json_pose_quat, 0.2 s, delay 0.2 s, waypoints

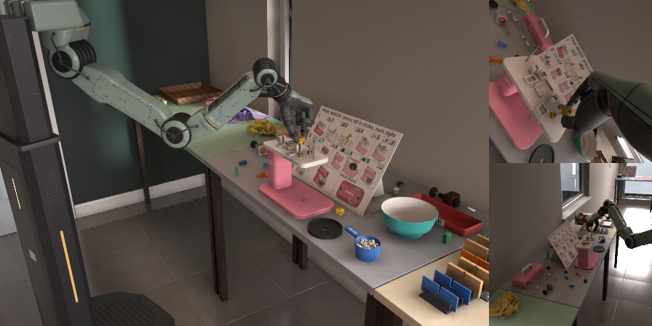R 538 -564 1063, 2 -26 -97, 100 3 1, 11, tips 20 34 148, 21 75 150, 8 54 75, -13 51 67. Base. Camera -580 -1388 1549, 66 64 -39, 69 -73 -3
{"arm": {"position": [0.538, -0.564, 1.063], "rotation": [0.097, 0.693, 0.710, -0.086], "gripper": 0.011, "thumb": [0.020, 0.034, 0.148], "index": [0.021, 0.075, 0.150], "middle": [0.008, 0.054, 0.075], "ring": [-0.013, 0.051, 0.067]}, "base": [0.000, 0.000, 0.000]}

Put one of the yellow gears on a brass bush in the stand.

{"arm": {"position": [0.539, -0.564, 1.059], "rotation": [0.098, 0.692, 0.710, -0.087], "gripper": 0.000, "thumb": [0.021, 0.048, 0.144], "index": [0.023, 0.061, 0.146]}}
